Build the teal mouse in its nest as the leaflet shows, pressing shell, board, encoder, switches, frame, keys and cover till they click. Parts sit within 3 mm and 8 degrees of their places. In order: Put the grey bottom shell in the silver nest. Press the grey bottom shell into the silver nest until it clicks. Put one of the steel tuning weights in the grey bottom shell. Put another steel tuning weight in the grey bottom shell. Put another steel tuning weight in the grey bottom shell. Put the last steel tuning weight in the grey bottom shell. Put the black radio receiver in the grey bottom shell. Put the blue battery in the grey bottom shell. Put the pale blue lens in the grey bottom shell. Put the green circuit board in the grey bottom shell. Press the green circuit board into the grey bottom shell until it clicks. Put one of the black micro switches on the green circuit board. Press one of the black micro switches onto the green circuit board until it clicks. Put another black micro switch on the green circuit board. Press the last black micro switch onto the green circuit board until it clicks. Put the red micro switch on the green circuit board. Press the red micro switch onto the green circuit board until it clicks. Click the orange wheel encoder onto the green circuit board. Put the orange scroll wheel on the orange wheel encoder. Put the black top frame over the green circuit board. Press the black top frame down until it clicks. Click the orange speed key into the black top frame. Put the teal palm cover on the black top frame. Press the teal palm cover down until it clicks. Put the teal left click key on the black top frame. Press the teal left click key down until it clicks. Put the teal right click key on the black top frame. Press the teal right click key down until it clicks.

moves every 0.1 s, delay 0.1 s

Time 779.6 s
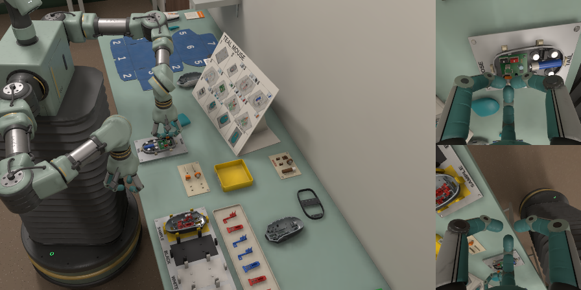C545 R435763467500600500421500561021t500482632i516509632m484509632e381711422 L458785549501600501425501434006t500512632i511493633m493496631e445709616

L498504499501494500500
L498505498501492500500
L499506498501491500500
L499506499501493500500
L499506500
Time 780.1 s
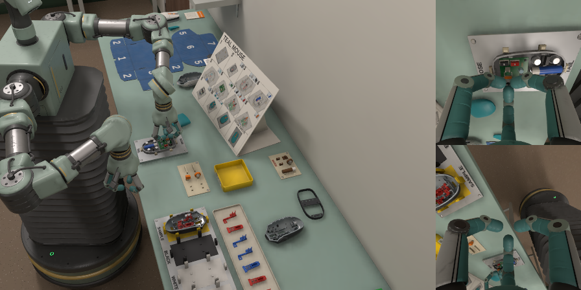C545 R435763467500600500421500561021t500482632i516509632m484509632e382711422 L457787548500600502432502427006t500512632i511493633m493496631e446711615

L499505501
L499504502
hold
L498501502
L498501502
